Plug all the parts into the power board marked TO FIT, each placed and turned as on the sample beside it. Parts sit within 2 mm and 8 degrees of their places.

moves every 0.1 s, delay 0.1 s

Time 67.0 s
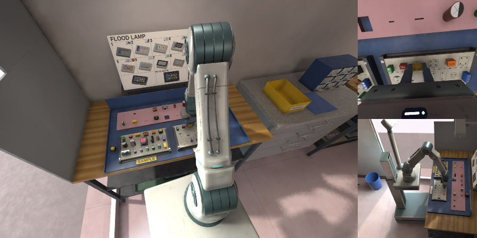C551 R516668378500600500597500524025e516535332 E482551

R501509500
R501509500
R500507500
R500503500
R500500500
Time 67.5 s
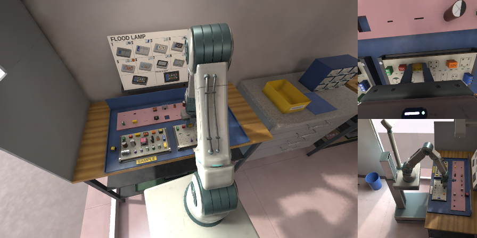C551 R516670378500600500597500524025e516536334 E482551

R500499500
hold
hold
R501499500500500500510
R501499500500500500506
hold
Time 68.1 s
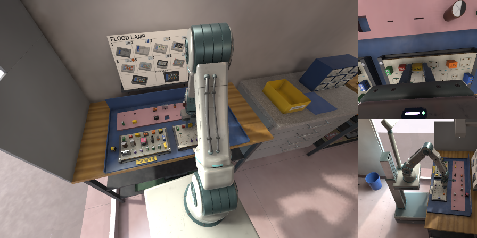C551 R516669378500600500597500524035e516535333 E482551

hold
R500496500
R500490500
R499484500
R497481500500501500500
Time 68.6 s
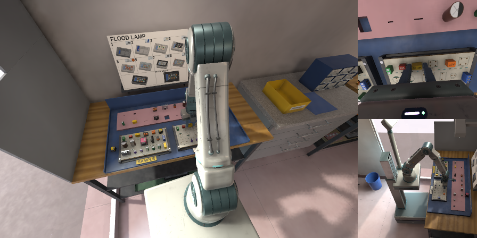C551 R516668378500600500597500524031e516534332 E482551

R487483501500506500500
R473490503500514500500
R457496505500522500492
R444499506500529499500
R436500507500533499500
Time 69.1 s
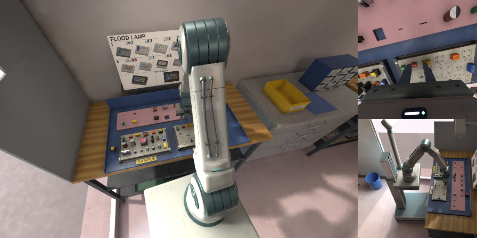C551 R506661379500600500600500506031e510532327 E482551

R433500507500535500500
R434501507500535500500
R434500507501535500500
R433500507501535500500e453519490
R434500507501535500500
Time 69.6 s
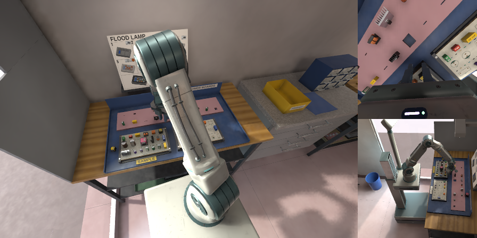C551 R473661382500600500586499448023e487538325 E482551

R434501507500535500500
R435501507500535500500
R440505506500532501500
R450510505501527501500
R465513504501519500500
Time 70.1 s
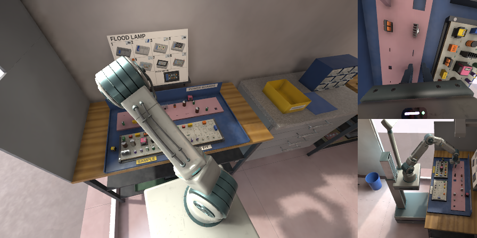C551 R440662385500600499541499409023e466551320 E482551

R481513502500510500500
R494510501500504500500
hold
hold
hold
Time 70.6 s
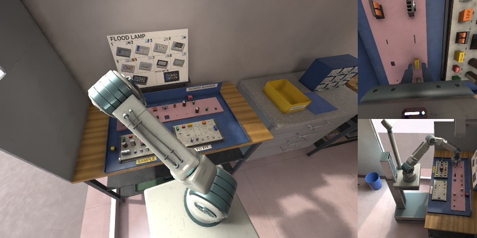C551 R430667386501600500523500403023e459559320 E482551

hold
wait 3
R500503500
R500507501500501500500
R500511501
R500513500
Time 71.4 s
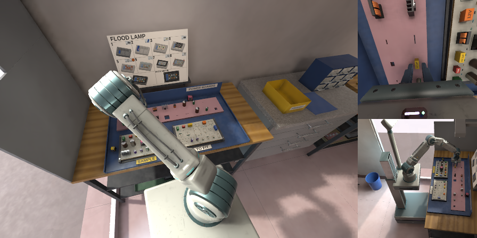C551 R430668386500600500523500403023e459559321 E482551

R500511500
R500508500
hold
hold
R501499500500500501477
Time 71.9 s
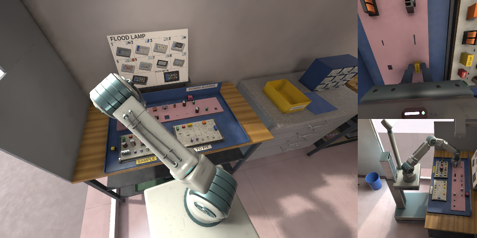C551 R430673386500600500522500403023e458562322 E482551

hold
R500500500500500500500
hold
hold
hold
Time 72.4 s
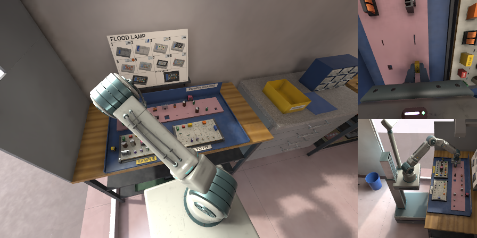C551 R430673386500600500523500403011e458562322 E482551

R501493500
R501485500
R506476499500498500500
R514472497500495500500
R530472494500489500500
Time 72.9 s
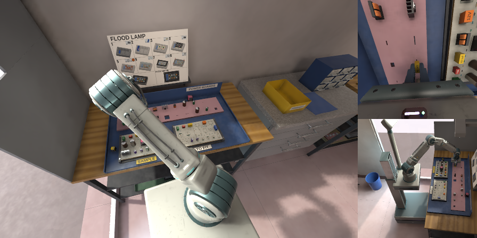C551 R432666386500600500524500403011e460558321 E482551

R546478491500484500500
R559488489500480500500
R564495487499477500500
R567499487499476500500
R567500486500476500500
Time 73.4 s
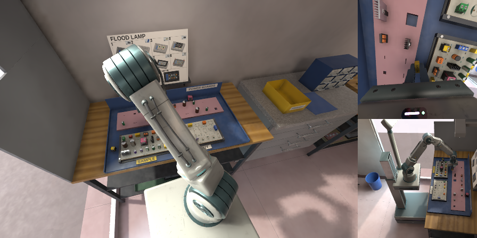C551 R458658381499600500554500416011e475542319 E482551

R567500486500477499500
R566499486500477499500
R566500487499476500500
R566500487499476500500
R566500486500476500500
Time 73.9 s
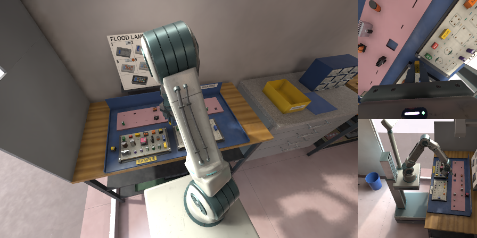C551 R492659374499600500584500445011e495532320 E482551

R566499486500476500500
R567500486500476500500
R567500487500476499500
R566500487500477499500
R565499486500477500500
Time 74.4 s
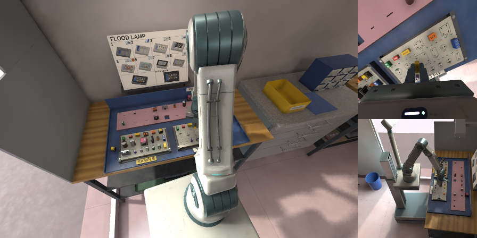C551 R525659368500600500599500485011e516527320 E482551

R563500487499477500500
R559500488500478500500
R545503491500483500500
R530507494500489500500
R515513497500494499500
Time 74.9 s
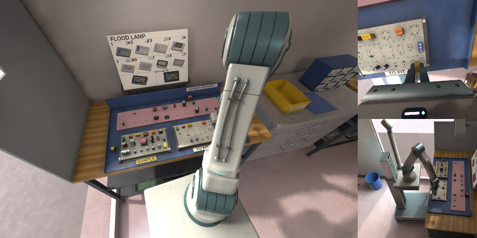C551 R553659362499600500598501519011e533526319 E482551

R505518499
R501518499
R501514500
R501507500
hold
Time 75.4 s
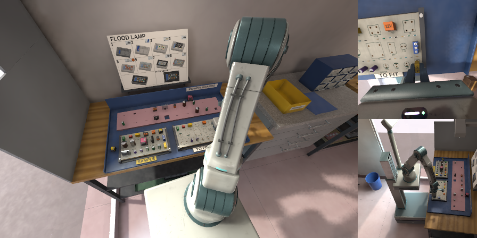C551 R556667361500600500597500523011e538530325 E482551

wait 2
R500500500
hold
R500501500500499500500
R500503500
R500506499
R500509499
R500510500
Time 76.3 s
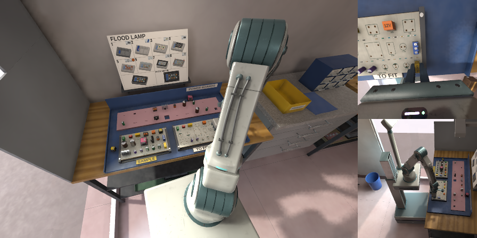C551 R556668361500600500597500524011e539531326 E482551

R500510500
hold
R501506500
R501502500
R500500500
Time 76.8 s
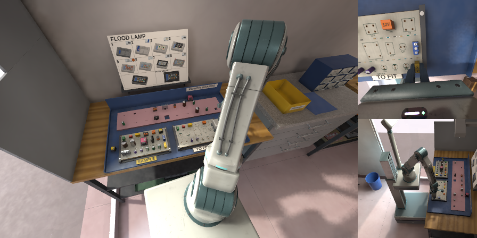C551 R556669362500600500597500524011e539532328 E482551

hold
hold
R500500500500500500510
R501500500500500500506
hold
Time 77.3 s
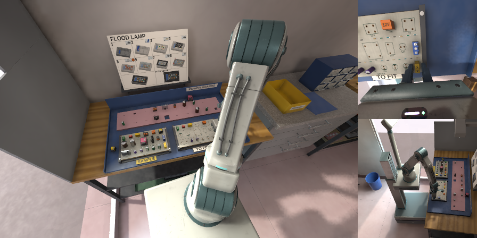C551 R556669361500600500597500524021e539532327 E482551

hold
R499499500
R499493500
R500487500
R499481502
R496480505500500500511
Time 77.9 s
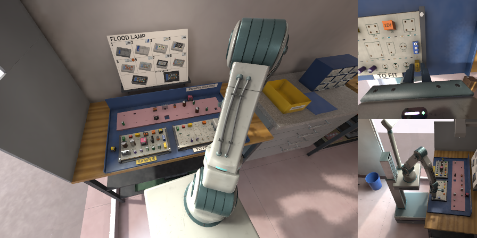C551 R556667361500600500597500524017e538530325 E482551

R485486514
R474493523
R463498535e476507516
R456500542
R451501546
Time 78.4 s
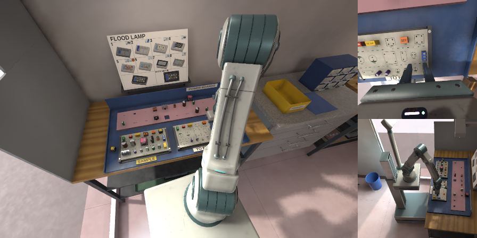C551 R547661370500600500597500524028e531529325 E482551

R450501546
R450500546
R451500546
R451500546
R451500546
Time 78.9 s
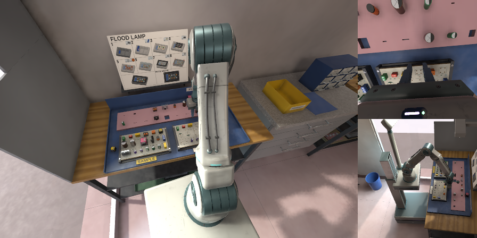C551 R522661393500600500597500524028e517537336 E482551

R451501546
R452502544
R458507538
R467512531
R480514519
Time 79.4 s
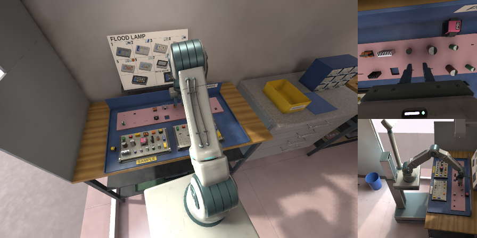C551 R497662416500600500597500523028e504550346 E482551

R491512509
R498506502
hold
hold
R501504500
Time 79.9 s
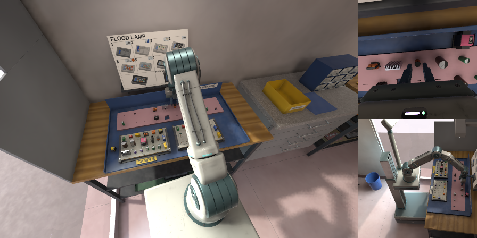C551 R492667421500600500597500523028e501557351 E482551

R501508501
R501512501
R501513500
R501511499
R500508500
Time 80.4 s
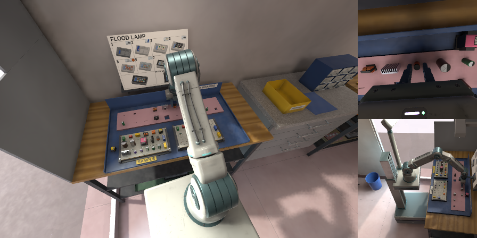C551 R492672421500600500597500523028e501559353 E482551

R500504500
hold
hold
R500499500500500500472
hold
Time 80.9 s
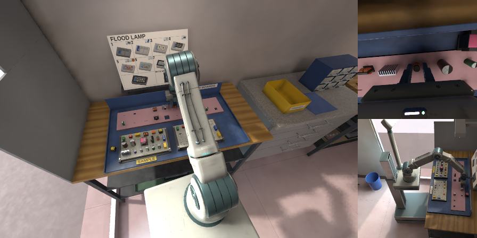C551 R492673421500600500597500523028e501560353 E482551

hold
hold
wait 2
R500494500
R501486500
R504476497
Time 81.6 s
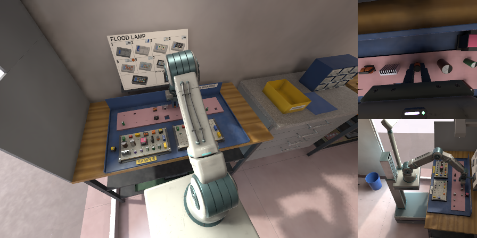C551 R492671421500600500597500523016e501560353 E482551

R510472491
R522472480
R534478468
R543487460
R548495456
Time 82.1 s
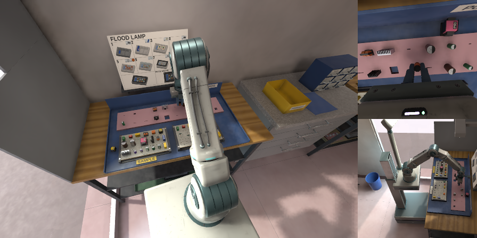C551 R502659412500600501597500523016e506548345 E482551

R549500454
R549500454
R549500454
R549500455
R546500456
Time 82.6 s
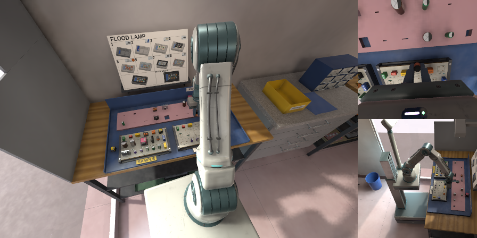C551 R528659388500600501597500524016e519535333 E482551

R542500459
R532502469
R522506480
R511513491
R504518497
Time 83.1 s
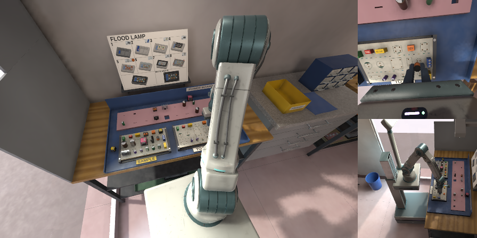C551 R545662372500600500597500524016e530530326 E482551

R501518500
R500513500
R500507500
R500502500
hold
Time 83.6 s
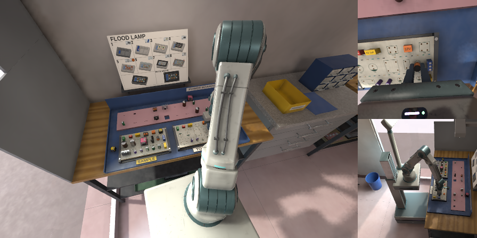C551 R545667372500600500597500524016e531533330 E482551

hold
R501501500
R501502500
R501504500
R500506500
R500509500
R500510500
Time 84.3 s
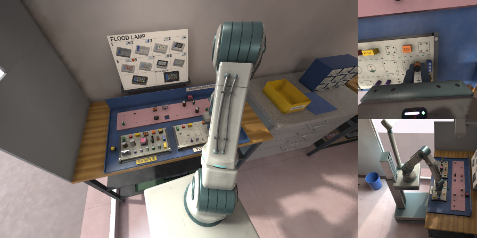C551 R546669372500600500597500524016e532534332 E482551

hold
hold
R501503499
R501500499
R501499499
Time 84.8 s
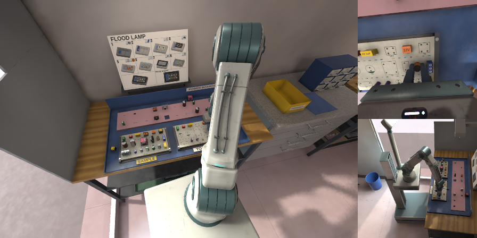C551 R546670373500600500597500524016e532534333 E482551

hold
hold
R500499500500500500510
R500499500500500500506
hold
hold
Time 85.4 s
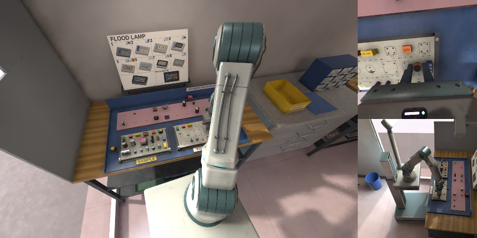C551 R545670372500600501597500524022e532534332 E482551

R500496500e495498498
R500488500
R498480499
R496474499500499500500
R484475496499495500519
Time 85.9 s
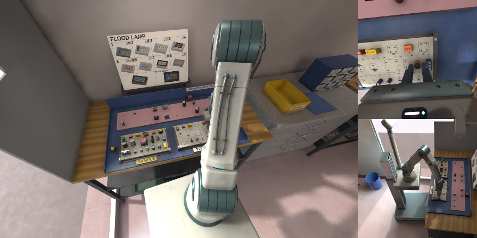C551 R545665372500600500597500524022e530532329 E482551

R466482493499490500500
R449491489500485500500
R438497486500482500500
R433499485500480500500
R430500485500480500500
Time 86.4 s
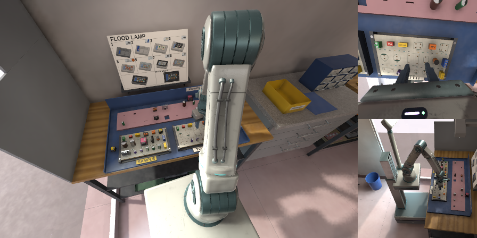C551 R527657368500600500591500542041e522526319 E482551

R430500484500480500500
R431500484500480501500
R431500484500479501500
R431500485499479501500
R430500485499480500500
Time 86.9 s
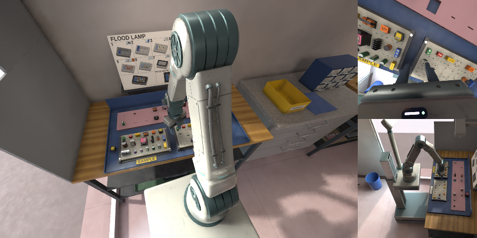C551 R491657360500600500570500571041e509526315 E482551

R431500485500480500500
R431500484500480500500
R431501484500480501500
R431501485500480501500
R431500485500479501500
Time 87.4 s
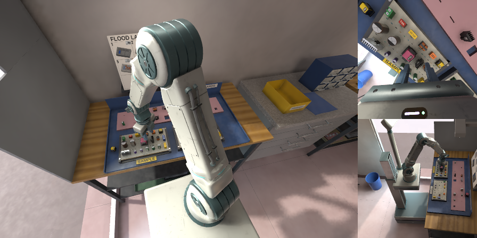C551 R456657351501600500540500592041e494530314 E482551

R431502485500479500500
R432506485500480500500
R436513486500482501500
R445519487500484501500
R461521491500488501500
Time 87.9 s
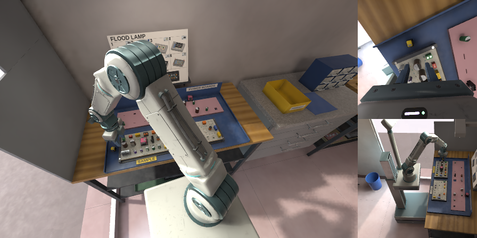C551 R421660343500600500506500600041e477540316 E482551

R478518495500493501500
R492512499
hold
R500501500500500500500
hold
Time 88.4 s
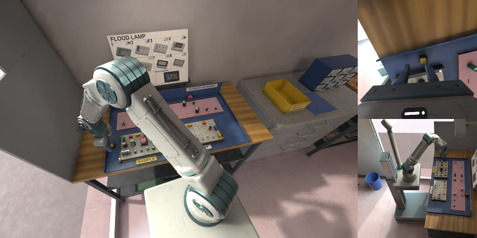C551 R410667341500600500494500600041e468548318 E482551

R501500500
R500500501
R498499506500499500500
R494497512500498500500
R489497524500496500500
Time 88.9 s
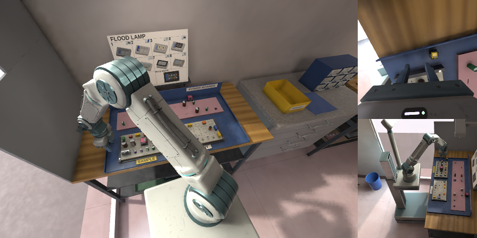C551 R409667341500600500493500600041e468548319 E482551

R486497530500495500500
R488500526500495500500
R492502516
R497503507
R499503502
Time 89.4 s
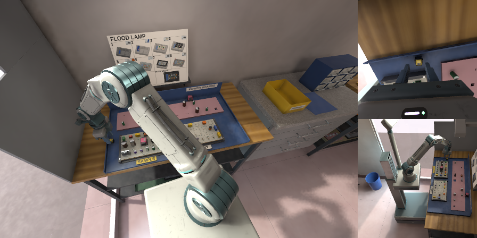C551 R404667353500600500486500599041e466554325 E482551

hold
hold
hold
R500504500
R500509500
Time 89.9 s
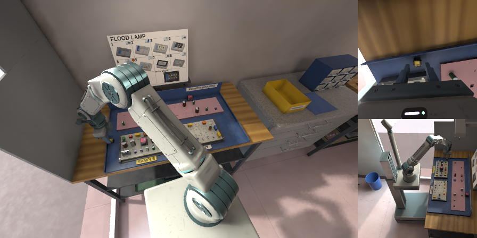C551 R403667353500600500486500599041e466555325 E482551

R500514500
R500515501
R501513500
R500509500
R500504500
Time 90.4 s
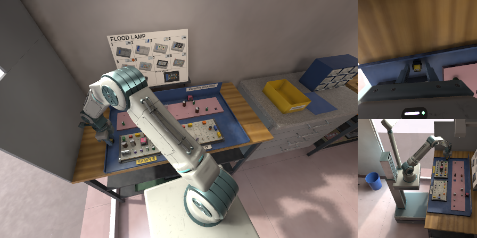C551 R404674353500600500486500599041e464558326 E482551

hold
hold
R501500500500500500460
hold
hold
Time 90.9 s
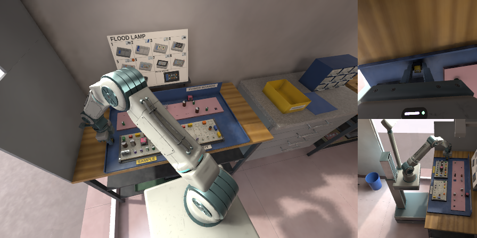C551 R404675353500600500486500599025e464559327 E482551

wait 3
R500492500
R500484500
R500473500
R503467501500501500500
R514464503500504500500
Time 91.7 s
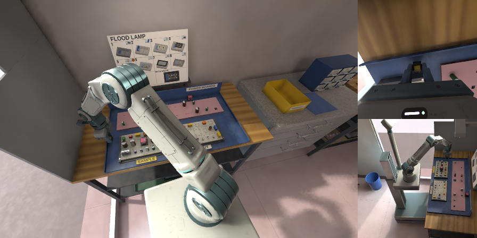C551 R404667353500600500486500599025e466555325 E482551

R528467505500508500500
R545477509500513500500e529471491
R558488513499517500500e531473493
R565496514499519500500e532476496
R566498514500519500500
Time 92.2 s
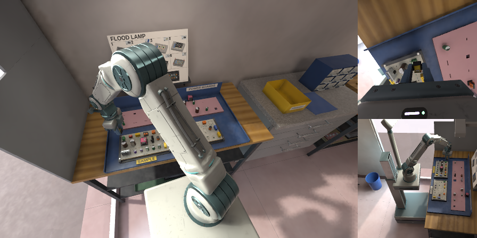C551 R424655358500600500507500600025e478542321 E482551

R566500514500519499500
R566500514500520499500
R567500514500520499500
R567499514500520500500
R566499514500519500500
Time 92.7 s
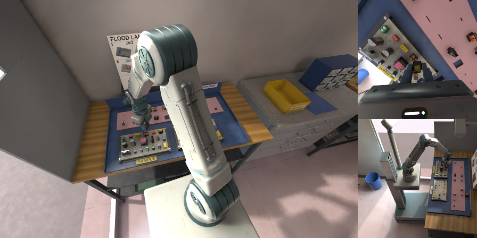C551 R458655365500600500541500591025e494533320 E482551

R566500514500519500500
R566500514500519499500
R567500514500519499500
R566499515500519500500
R566500514500520500500
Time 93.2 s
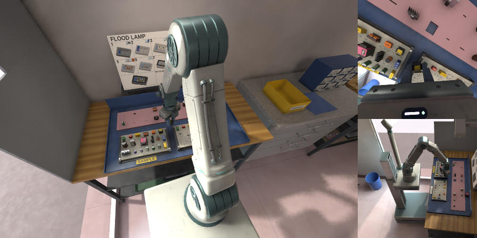C551 R492655373500600500569500573025e508529321 E482551

R566500514500520500500
R566500514500519499500
R567500514500519499500
R566500514500519499500
R563500513500519500500
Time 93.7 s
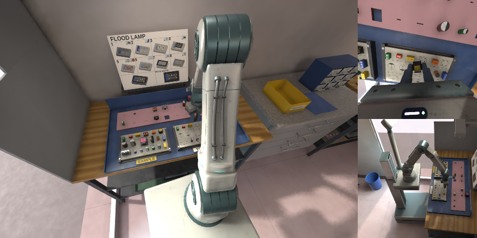C551 R525655380500600500590500545025e521529324 E482551

R556501513500517500500
R542508509500512500500
R526515506500507499500
R512521502500504499500
R504523501
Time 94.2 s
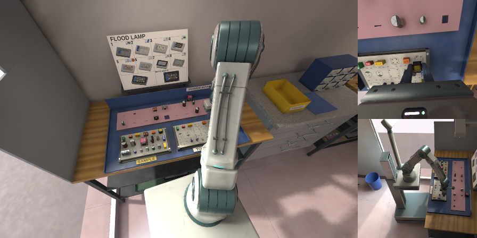C551 R547659385500600500597500523025e530533331 E482551

R501521500
R501516499
R500508499
hold
hold
